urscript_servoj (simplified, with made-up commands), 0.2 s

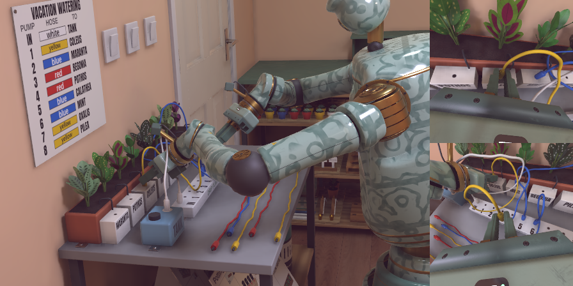R joints 84 29 -72 124 63 -90 -98, 548 3 142, 65 44 -62, 56 -83 0, 12. L joints 85 35 -78 96 49 -69 -101, 708 132 80, 78 -16 -60, -20 -98 0, 12. Torso joints 194. Base. Camera 106 1557 632, 26 -92 -29, -96 -26 -6
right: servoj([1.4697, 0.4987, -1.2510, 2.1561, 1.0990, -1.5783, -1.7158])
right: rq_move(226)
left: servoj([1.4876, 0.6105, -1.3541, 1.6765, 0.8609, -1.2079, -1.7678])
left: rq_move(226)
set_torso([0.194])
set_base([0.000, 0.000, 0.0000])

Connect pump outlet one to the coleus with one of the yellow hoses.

right: servoj([1.4690, 0.4988, -1.2511, 2.1556, 1.0981, -1.5774, -1.7163])
right: rq_move(255)
left: servoj([1.4885, 0.6098, -1.3540, 1.6745, 0.8622, -1.2071, -1.7694])
left: rq_move(255)
set_base([0.000, 0.000, 0.0001])
